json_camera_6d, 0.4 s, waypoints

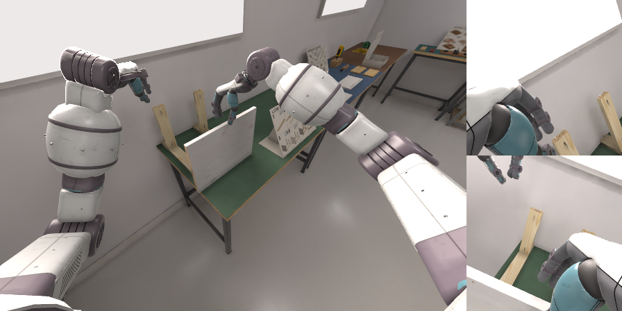R -36 -160 690, -15 79 59, -70 -51 50, 49, tips 21 23 153, 33 92 155, 9 92 154. L -335 -232 633, 2 32 95, 31 90 -31, 16, tips 21 -40 154, 34 -76 154, 9 -76 155. Base. Head 2 46. Camera 1537, 0 -70 -72
{"right": {"position": [-0.036, -0.160, 0.690], "rotation": [-0.701, 0.337, -0.628, -0.696, -0.513, 0.502], "gripper": 0.049, "thumb": [0.021, 0.023, 0.153], "index": [0.033, 0.092, 0.155], "middle": [0.009, 0.092, 0.154]}, "left": {"position": [-0.335, -0.232, 0.633], "rotation": [0.951, -0.298, 0.082, 0.309, 0.898, -0.314], "gripper": 0.016, "thumb": [0.021, -0.040, 0.154], "index": [0.034, -0.076, 0.154], "middle": [0.009, -0.076, 0.155]}, "base": [0.000, 0.000, 0.000], "head": [0.036, 0.802]}

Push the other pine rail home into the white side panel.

{"right": {"position": [-0.037, -0.155, 0.695], "rotation": [-0.706, 0.341, -0.621, -0.693, -0.518, 0.502], "gripper": 0.048, "thumb": [0.021, 0.026, 0.153], "index": [0.033, 0.090, 0.155], "middle": [0.009, 0.091, 0.155]}, "left": {"position": [-0.335, -0.231, 0.633], "rotation": [0.951, -0.298, 0.082, 0.309, 0.898, -0.314], "gripper": 0.015, "thumb": [0.021, -0.040, 0.154], "index": [0.034, -0.075, 0.154], "middle": [0.009, -0.076, 0.155]}, "base": [0.000, 0.000, 0.000], "head": [0.037, 0.802]}
